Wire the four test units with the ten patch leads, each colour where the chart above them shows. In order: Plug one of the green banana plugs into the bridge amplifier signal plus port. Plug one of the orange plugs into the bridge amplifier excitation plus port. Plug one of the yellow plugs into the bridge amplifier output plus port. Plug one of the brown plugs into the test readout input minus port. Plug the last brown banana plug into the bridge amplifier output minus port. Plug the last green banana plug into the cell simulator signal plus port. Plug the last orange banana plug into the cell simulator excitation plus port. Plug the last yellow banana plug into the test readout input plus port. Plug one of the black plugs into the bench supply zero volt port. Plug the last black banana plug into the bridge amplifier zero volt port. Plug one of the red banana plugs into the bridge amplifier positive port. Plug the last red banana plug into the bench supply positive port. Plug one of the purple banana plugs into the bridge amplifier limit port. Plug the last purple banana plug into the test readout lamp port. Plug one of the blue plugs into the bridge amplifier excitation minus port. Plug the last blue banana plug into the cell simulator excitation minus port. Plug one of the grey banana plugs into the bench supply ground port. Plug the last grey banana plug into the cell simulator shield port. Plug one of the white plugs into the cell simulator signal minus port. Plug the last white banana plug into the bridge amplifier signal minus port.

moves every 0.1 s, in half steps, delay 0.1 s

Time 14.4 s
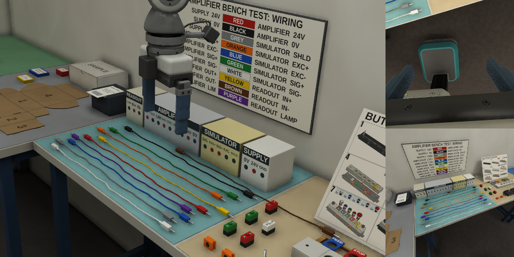C523 R490593462500600500552500415110e400515446

hold
B502500504
B508500513
B515500528
R503502505 B523501544
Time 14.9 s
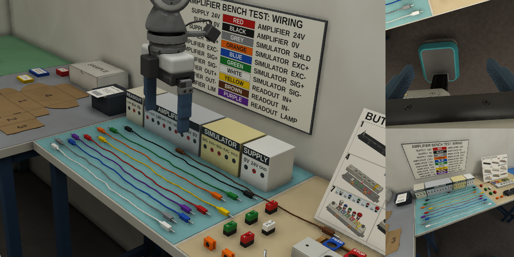C523 R492593467500600500554500416110e402515449

B530501561
B536502575
B540503587
R499500503 B543504596
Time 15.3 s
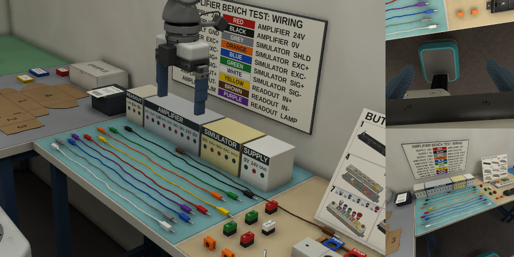C523 R498593493500600500565500424110e412515462

B545507602
B546508604
B544509602
B543511593
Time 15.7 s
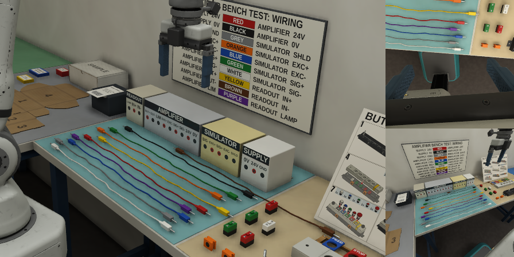C523 R498593529500600500580500440110e419515477

B540514578
B533513564
B526514547
R501498493 B520519523
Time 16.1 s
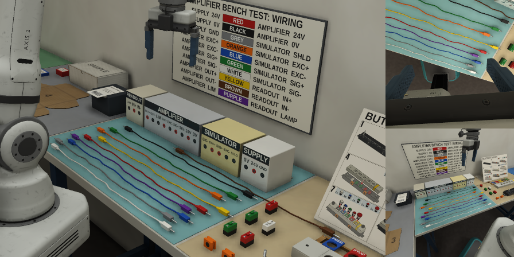C523 R488593566500600500592500462110e425515500

R498500501 B513520510
hold
hold
hold
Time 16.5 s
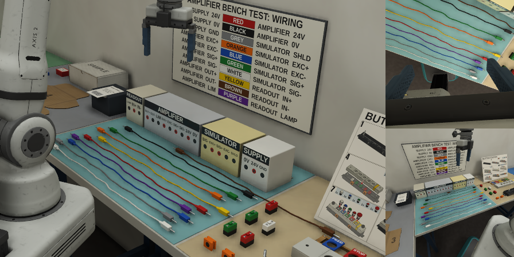C523 R488593571500600500593500464110e426515503

hold
hold
hold
hold
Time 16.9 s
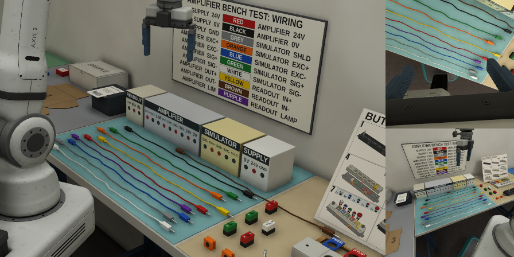C523 R487593571500600500593500464110e426515502

R493510510500496500460 B500500500
R484524523500490500460
R471540538500482500460
R464556556500476500460
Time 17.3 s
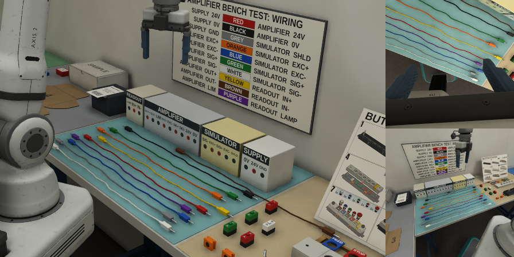C523 R484598575500600500596500471090e427516505

R459568565500472500460
R453570566500468500460
R451570566500468500460
R455570569500468500461
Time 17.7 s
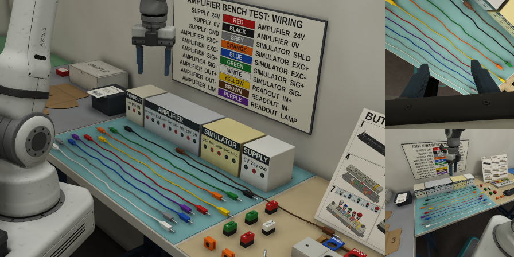C523 R474613590500600499600500494054e430519516

R455570569501470502500
R454570567503470501500
R454572567502468499500
R454570567500468500500
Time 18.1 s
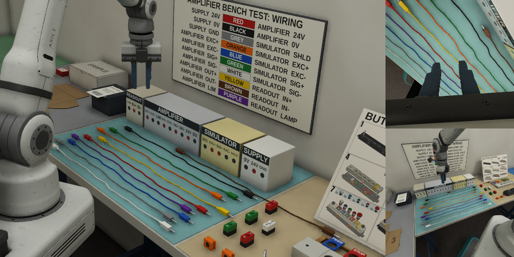C523 R465629605500600500598500517024e432524531

R454570567501470502500
R454570567503470501500
R454570567502470499500
R452570568500468500500
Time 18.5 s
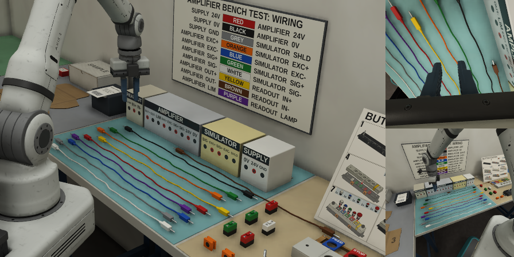C523 R455645620500600500592500540024e431533546

R454572567500468500500
R456572567503470501500
R458568561503472501500
R463560554500474500500
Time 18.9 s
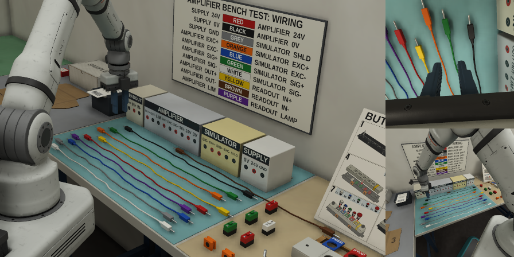C523 R445660634500600500580500560024e429546561

R474544538500482500500
R484528523502492499500
R493512510503498501500
hold
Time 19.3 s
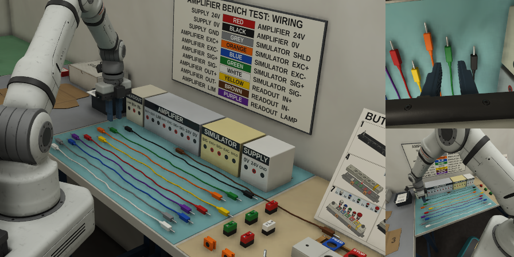C523 R441668640500600500575500566024e427553567

R500500500500500500500
hold
R500500500
R500510500
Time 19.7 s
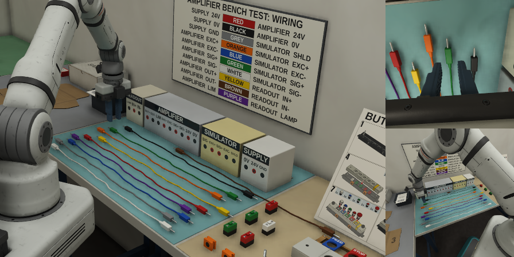C523 R441668641500600500575500567024e427553567

R497524499500498500500
R496534500
R497538499
R500534500
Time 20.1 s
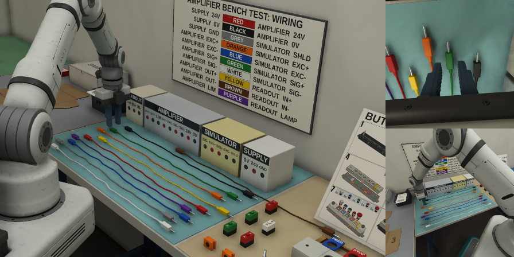C523 R440674641500600500574500567024e427556570

R499526498
R500512500
hold
R502500499
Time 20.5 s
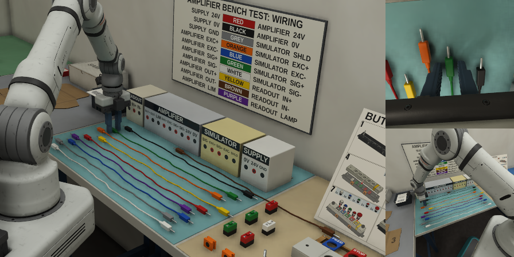C523 R440678641500600500574500567024e428558571

R500500500500500500476
R500500500
hold
hold
hold
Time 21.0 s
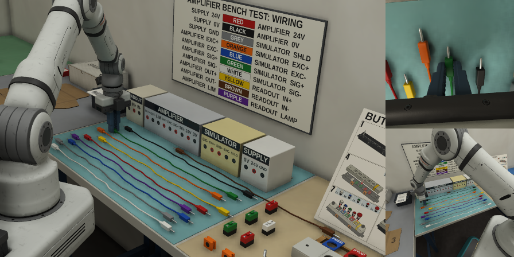C523 R440678641500600500574500567011e428558571

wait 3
R499482498
R499464498
R500450500500510500500
R502446499500524500500
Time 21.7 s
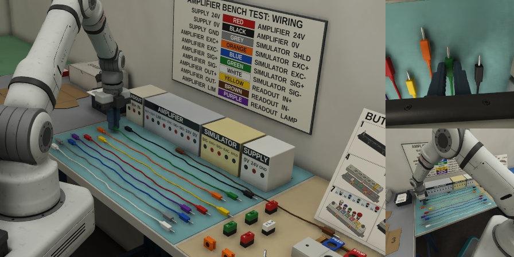C523 R440673640500600500575500567011e427555569

R508448494500532500500
R517454484500536500500
R526464475500538500500
R534474469500538500500
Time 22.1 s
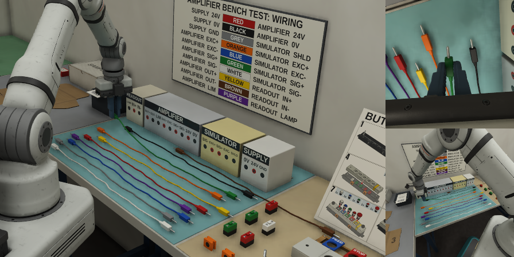C523 R443662638500600500589500546011e428548563

R540484466500538500500
R541492464500538500500
R541498464498538501500
R541498464500538500500
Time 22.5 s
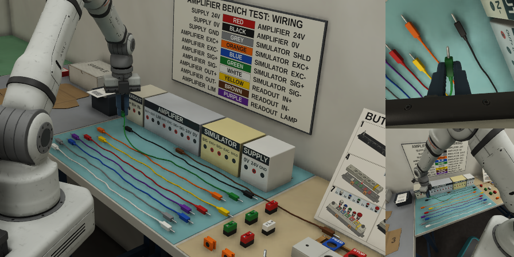C523 R450660632500600500598500522011e431545559

R541500464499538498500
R541500464499538498500
R541500466500538500500
R541500464500538500500
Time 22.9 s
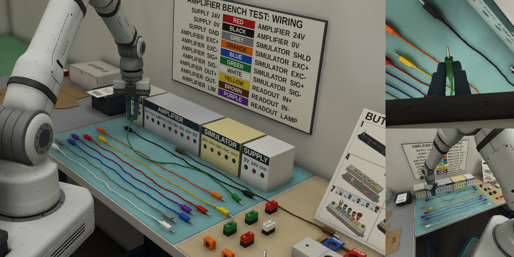C523 R459659624500600500600500493011e435542555

R541498464500538500500
R541498464500538500500
R541502466500536500500
R542504467500536500500
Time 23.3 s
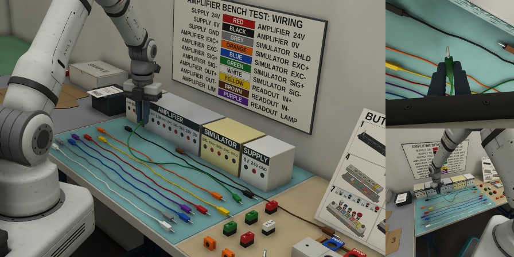C523 R469659615500600500592500461011e441539550

R544508471500538500500
R546514477499538498500
R544522491499538498500
R539528504500536500500
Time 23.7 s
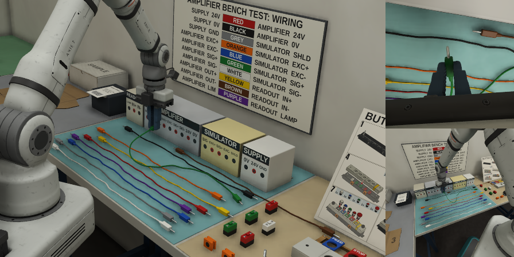C523 R479662609500600500578500437011e446541549

R529528511500526500500
R519522513500514500500
R509512509
hold
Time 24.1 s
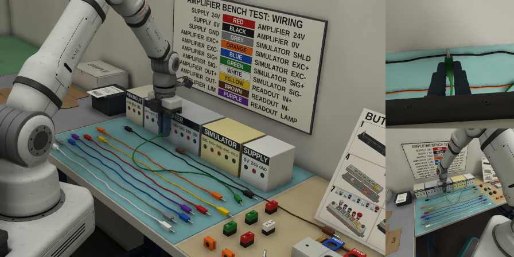C523 R484667611500600500566500425011e450545552

hold
hold
hold
R506498504
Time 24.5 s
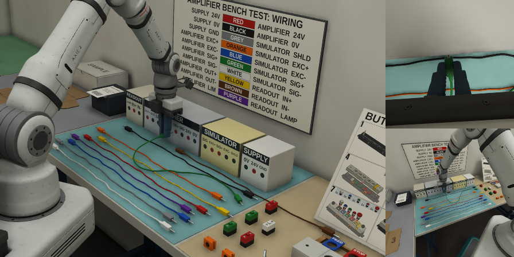C523 R485668611500600500566500425011e450545552

R510498508
R514498511
R515500513
R515500513
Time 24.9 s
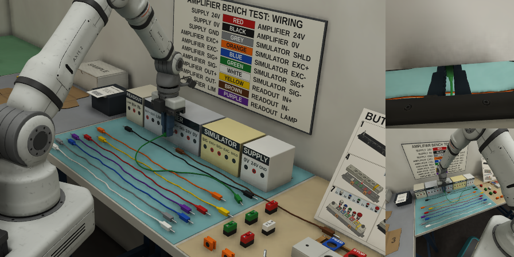C523 R487667614500600500566500425011e451547553

R516498515
R519498518
R523498520
R522500519
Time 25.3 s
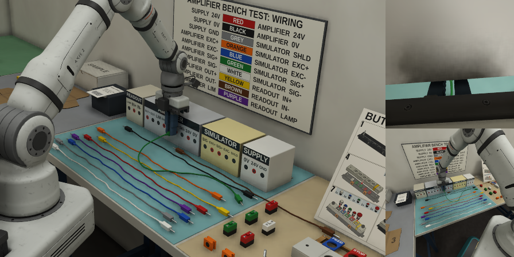C523 R490667616499600499566500425011e453549555

hold
R508500507
R500500500
R498500496
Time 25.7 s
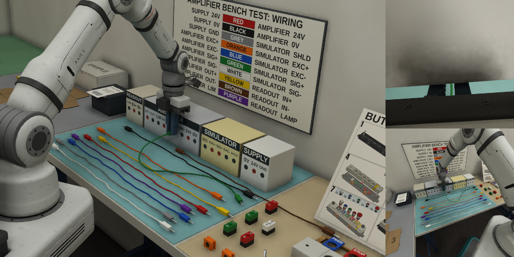C523 R490667616500600499566500425011e453549555

hold
hold
R498498496500502500510
R498498496500502500509
hold
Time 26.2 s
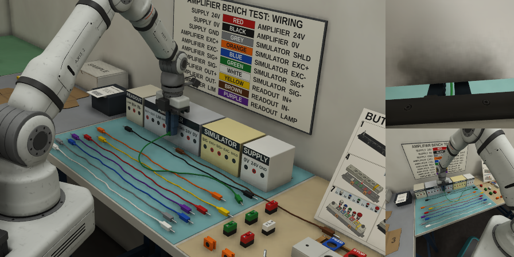C523 R490668616500600500566500425011e453549554

hold
hold
hold
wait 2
R497484497
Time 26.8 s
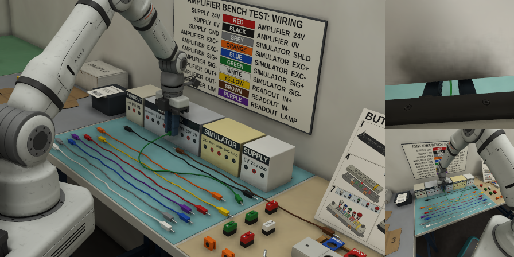C523 R490667615500600500566500424020e452548554

R489470494500498500500
R474464496500488500500
R462470504500478500504
R456480514500470500500
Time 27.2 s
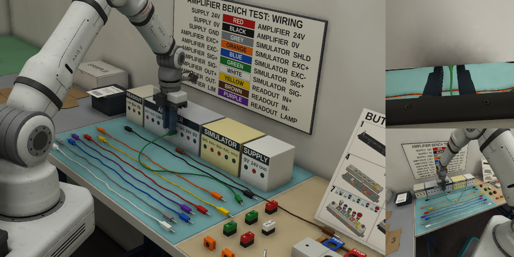C523 R487662615500600500568500427020e450545552

R453490517498464501500
R450496521498462501500
R451498523500462500500
R452498520500462500500
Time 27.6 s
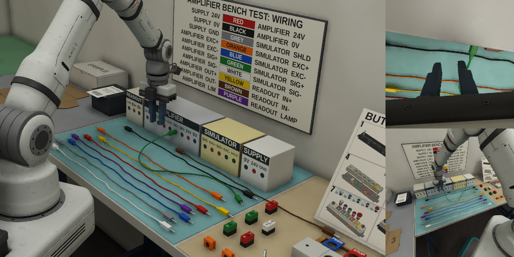C523 R475660619500600499586500450024e443543553

R452498520501462502500
R453500522501464502500
R453500522500464500500
R453500522500462500500
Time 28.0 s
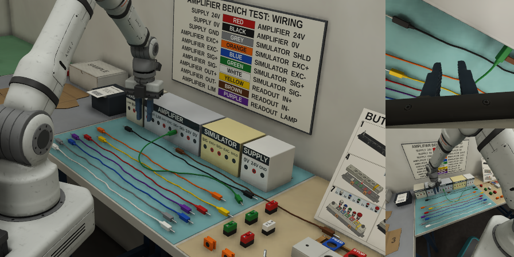C523 R465659624500600500597500476024e438543556

R452500520500462500500
R452500520500464500500
R453500522500464500500
R451502523500462500500
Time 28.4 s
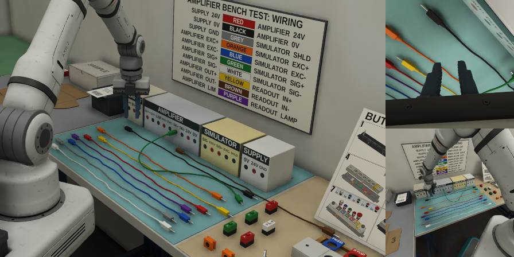C523 R454659629500600500600500504024e433544558

R451504523501462502500
R452504520501464502500
R454506519500464500500
R455510521500462500500
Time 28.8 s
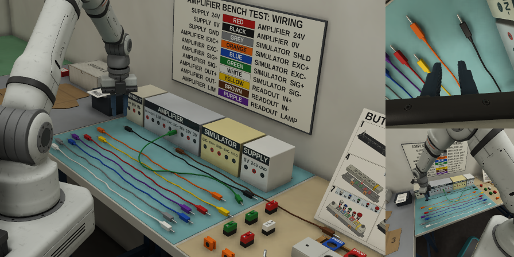C523 R444660634500600500595500532024e428546561

R455514521500462500500
R456520518500462500500
R457522517501464502500
R466522513501474502500
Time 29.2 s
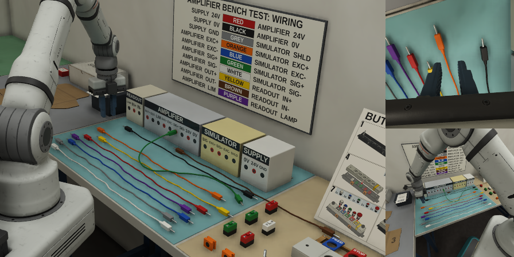C523 R434664638500600500581500558024e423549565

R477520508500484500500
R487512506500492500500
hold
hold
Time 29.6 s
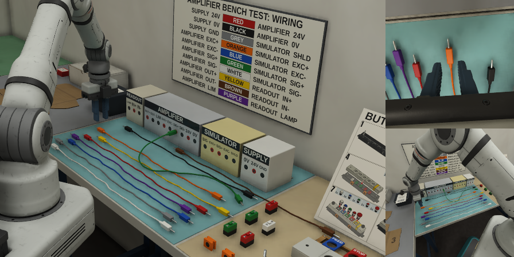C523 R430668640500600500575500567024e422552567

hold
hold
R501512497
R501524497
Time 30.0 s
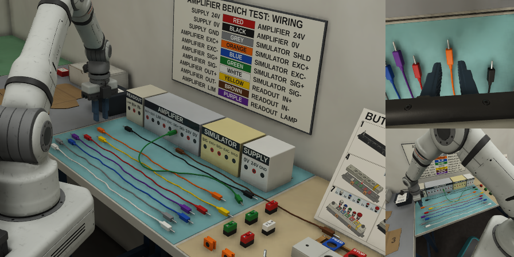C523 R430668640500600500575500567024e422552567

R500534500500498500500
R500536500
R500534500
R500526500
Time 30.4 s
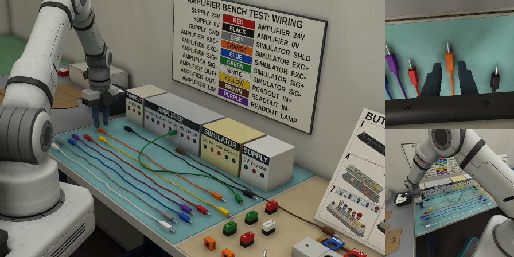C523 R430675640500600499574500567024e422556570

hold
hold
R500498500502500499476
R500500500
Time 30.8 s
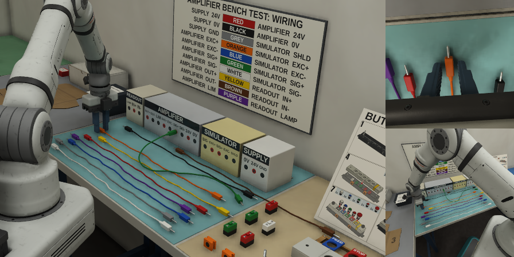C523 R430678640500600500574500567024e422557571

hold
hold
hold
hold
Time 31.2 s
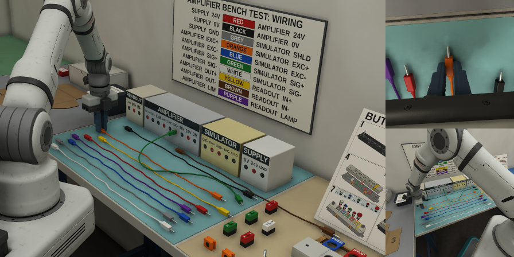C523 R430678640500600500574500567011e422557571

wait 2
R500484500
R500466500500502500500
R499452498500512500500
R501448497500522500500
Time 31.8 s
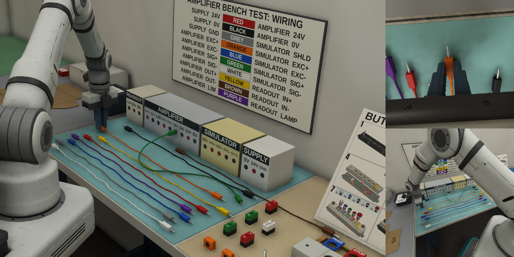C523 R430673640500600500575500566011e422553568

R506450495500530500500
R516454491498536501500
R526464486498538501500
R534472482500538500500
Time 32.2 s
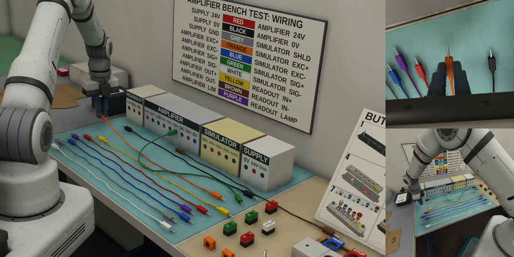C523 R432663639500600500589500546011e423548564

R538482478500538500500
R543488478500538500500
R544496476500538500500
R544498476500538500500
